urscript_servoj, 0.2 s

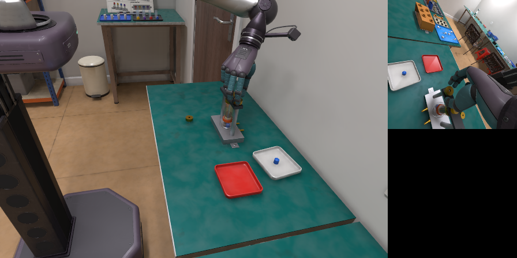R joints -27 87 -73 62 -136 -87 -70, 589 -114 159, 2 0 -100, -74 -68 -1, 33, tips 15 23 124, 24 71 126, 6 70 125, -10 40 66, -21 39 60. Torso joints 819. Base. Camera 306 -677 485, 21 78 -59, 97 -23 5
servoj([-0.4683, 1.5226, -1.2686, 1.0764, -2.3746, -1.5112, -1.2197])
rq_move(169)
set_thumb([0.015, 0.023, 0.124])
set_index([0.024, 0.071, 0.126])
set_middle([0.006, 0.070, 0.125])
set_ring([-0.010, 0.040, 0.066])
set_little([-0.021, 0.039, 0.060])
set_torso([0.819])
set_base([0.000, 0.000, 0.0000])

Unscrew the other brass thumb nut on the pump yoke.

servoj([-0.2202, 1.5385, -1.2123, 0.7845, -2.2091, -1.8823, -0.6084])
rq_move(168)
set_middle([0.006, 0.070, 0.126])
set_ring([-0.010, 0.040, 0.065])
set_base([0.000, 0.000, -0.0001])
